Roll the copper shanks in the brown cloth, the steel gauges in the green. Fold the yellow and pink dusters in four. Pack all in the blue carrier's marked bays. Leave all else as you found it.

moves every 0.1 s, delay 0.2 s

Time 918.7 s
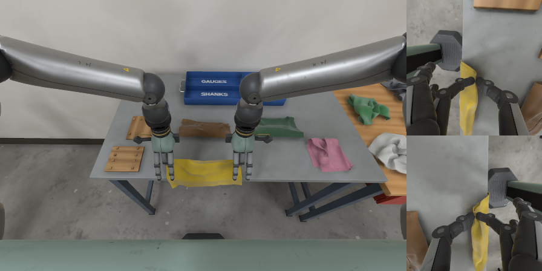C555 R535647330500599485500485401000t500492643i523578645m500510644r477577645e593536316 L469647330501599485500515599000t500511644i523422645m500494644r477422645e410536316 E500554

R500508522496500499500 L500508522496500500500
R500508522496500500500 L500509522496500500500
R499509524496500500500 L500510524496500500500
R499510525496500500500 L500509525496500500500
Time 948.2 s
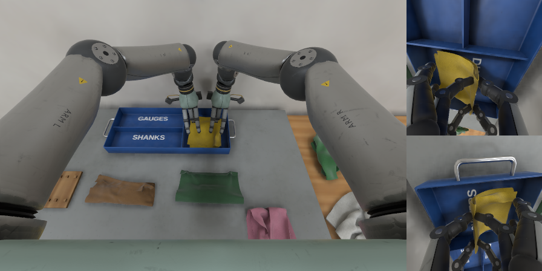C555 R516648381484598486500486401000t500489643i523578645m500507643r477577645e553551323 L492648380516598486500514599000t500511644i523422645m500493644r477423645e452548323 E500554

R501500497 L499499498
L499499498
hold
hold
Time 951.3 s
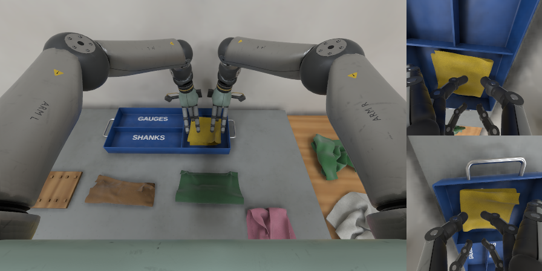C555 R517643383485599498499498400024t500478645i523599633m500520647r477602630e562548322 L492643383516599498500502600024t500522645i523400632m500480647r477398629e444545323 E500554

R500489494t500495500 L500489495m500495500
Ri500504496
hold
hold
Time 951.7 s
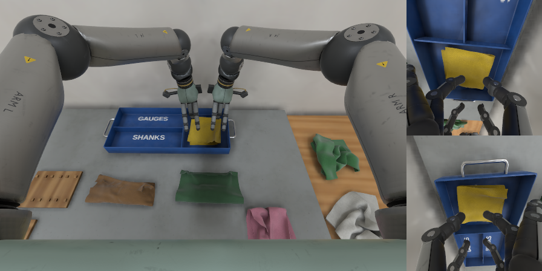C555 R517636381485599500499499400034t500473645i523598633m500525647r477602629e569542322 L492636380516599500500500600034t500527645i523398629m500475647r477398629e438539322 E500554

Ri500504496
B494500500
B483499500
L499498496 B471498500
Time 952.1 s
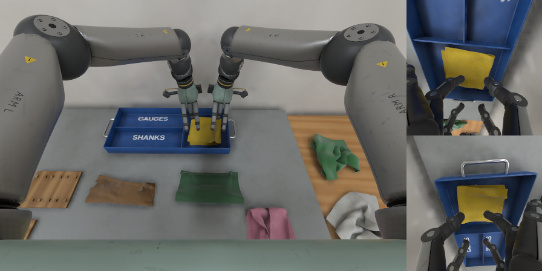C555 R517637380485599499499499400035t500472645i523598633m500526647r477602629e569542322 L492636380516599500500500600036t500528645i523398629m500474647r477398629e439538322 E500554

Ri500504496 B461497500
B451497500
R501498497 B443497501
Ri500507494 B439496501
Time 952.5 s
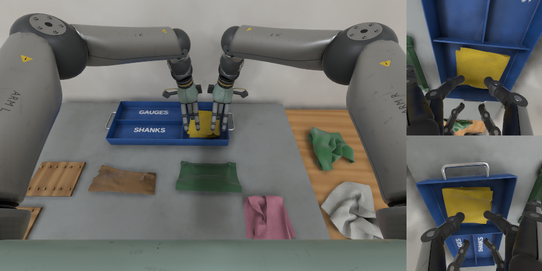C555 R517636379485599499500499400035t500472645i523598633m500526647r477602629e569541323 L492636379516599499501500600036t500528645i523398629m500474647r477398629e438538323 E500554

B436496500
Ri500504496 B436496500
Ri500501499 B438496500
B441496501
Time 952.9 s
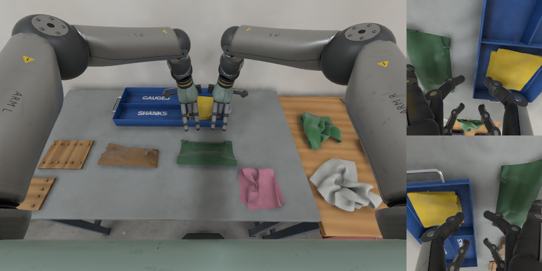C555 R517636380485599499500499400035t500472645i523603629m500526647r477602629e569541325 L491636380516599500500500600036t500528645i523398629m500474647r477398629e438538326 E500554

Ri500503497 B448497501
Ri500503497 B457497500
B467498500
B477499500
